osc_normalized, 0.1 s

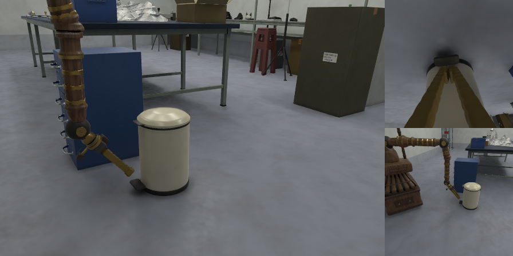R 498 791 125, 42 45 -79, -73 68 0, 0. Camera 1044 -331 809, -20 91 -36, 98 22 2

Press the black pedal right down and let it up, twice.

[0.049, 0.046, -0.075, 0.000, 0.000, 0.000, 1.00]
